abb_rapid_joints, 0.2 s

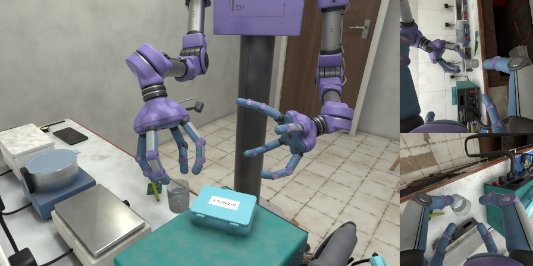R joints 34 -10 70 43 -99 32, 755 -69 864, 33 37 -87, 94 -1 35, 87, tips 0 -54 179, 53 0 179, 0 53 179, -53 0 179. L joints -7 7 98 101 -60 -19, 588 98 870, 61 -77 -17, -64 -35 -68, 186, tips 0 65 176, 140 0 160, 0 -140 160, -74 0 179. Camera 1251 175 1231, -85 -31 -43, -33 94 -2
T_ROB_R: MoveAbsJ [34.1,-9.6,69.7,42.9,-99.1,31.8], vmax, fine, tool0;
T_ROB_R: g_MoveTo 87.5;
T_ROB_R: Set_thumb [0.0,-53.8,178.8];
T_ROB_R: Set_index [53.2,0.1,178.9];
T_ROB_R: Set_middle [-0.3,53.3,178.8];
T_ROB_R: Set_ring [-53.2,0.3,178.6];
T_ROB_L: MoveAbsJ [-7.1,7.5,97.6,100.7,-60.3,-19.3], vmax, fine, tool0;
T_ROB_L: g_MoveTo 186.1;
T_ROB_L: Set_thumb [0.0,65.5,175.7];
T_ROB_L: Set_index [140.3,0.0,160.4];
T_ROB_L: Set_middle [0.0,-140.2,160.5];
T_ROB_L: Set_ring [-74.1,0.1,179.2];

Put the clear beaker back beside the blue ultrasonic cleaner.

T_ROB_R: MoveAbsJ [33.8,-9.4,66.2,41.0,-93.9,28.6], vmax, fine, tool0;
T_ROB_R: g_MoveTo 87.9;
T_ROB_R: Set_thumb [0.0,-54.4,178.8];
T_ROB_R: Set_index [53.6,0.0,179.0];
T_ROB_R: Set_middle [-0.3,53.7,178.8];
T_ROB_R: Set_ring [-53.6,0.3,178.7];
T_ROB_L: g_MoveTo 186.0;
T_ROB_L: Set_thumb [0.0,66.1,176.3];
T_ROB_L: Set_index [140.2,0.0,160.5];
T_ROB_L: Set_middle [0.0,-140.1,160.6];
T_ROB_L: Set_ring [-74.1,0.1,179.3];
